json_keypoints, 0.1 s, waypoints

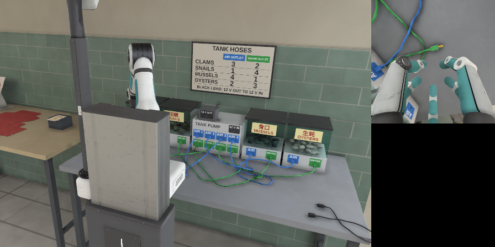R 490 288 123, 4 -7 -100, -16 98 -8, 52, tips 0 -34 147, 33 -10 147, 20 28 147, -20 27 146, -32 -11 146. Base. Camera -838 -469 751, 88 32 -34, 35 -94 2
{"arm": {"points": [485.7, 296.9, 242.9, 496.3, 253.1, 126.1, 484.7, 323.7, 120.6], "thumb": [0.0, -33.9, 146.9], "index": [32.6, -10.4, 146.8], "middle": [19.6, 27.9, 146.6], "ring": [-19.8, 27.3, 146.4], "little": [-32.3, -10.9, 146.4]}, "base": [0.0, 0.0, 0.000]}

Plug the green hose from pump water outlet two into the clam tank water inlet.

{"arm": {"points": [489.5, 273.7, 233.3, 514.1, 244.8, 113.9, 468.1, 300.4, 112.7], "thumb": [0.0, -34.5, 146.9], "index": [32.7, -10.9, 146.6], "middle": [20.2, 28.3, 146.8], "ring": [-20.3, 28.0, 146.7], "little": [-32.1, -11.0, 146.4]}}
